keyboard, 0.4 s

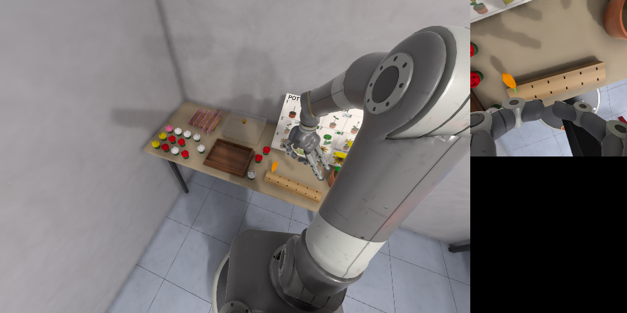R 268 633 446, 7 100 -6, 72 -9 -69, 8, tips 0 -17 158, 30 120 161, 0 14 160, -30 120 161. Base. Camera 812, 0 81 59, 100 0 0

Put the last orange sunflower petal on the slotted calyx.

> a64 f67 w11 q13 x1 index 0 3 -2
